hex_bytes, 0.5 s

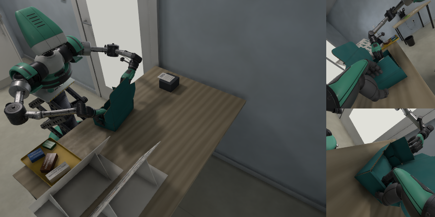R -385 1068 1005, 29 95 -11, 35 0 94, 4, tips 14 31 124, 21 50 125, 4 50 123, -13 49 122, -28 49 110. L -279 993 1261, -14 95 -29, 39 33 86, 48, tips 15 -16 124, 21 -78 125, 4 -79 126, -12 -79 122, -28 -81 109. Base. Camera 1931, -1 69 73, 100 1 0

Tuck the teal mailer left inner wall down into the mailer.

800800800800800800FFF8008008008008008008008008008008008008008008007EE66A94E8CC7E18107F38008008008008008007FC80B7F2800800800800800800800800800
